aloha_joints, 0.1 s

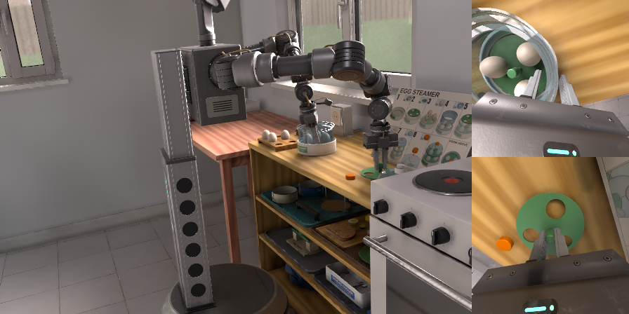R joints 96 40 -123 87 -62 6 -119, 553 -372 34, 0 0 -100, 97 -24 0, 16. L joints 100 -9 -115 100 -67 -7 -7, 463 -36 79, 23 0 -97, -43 -90 -10, 36. Torso joints 727. Base. Camera -300 -1758 557, 22 94 -27, 96 -26 -9
[1.744, -0.164, -1.999, 1.750, -1.163, -0.127, -0.126, 0.33, 1.674, 0.700, -2.142, 1.511, -1.074, 0.105, -2.085, 0.15, 0.727, 0.000, 0.000, 0.000]

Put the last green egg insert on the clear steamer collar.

[1.811, -0.146, -1.944, 1.786, -1.198, -0.068, -0.108, 0.33, 1.728, 0.694, -2.120, 1.574, -1.126, 0.117, -2.045, 0.12, 0.727, 0.000, 0.000, 0.000]
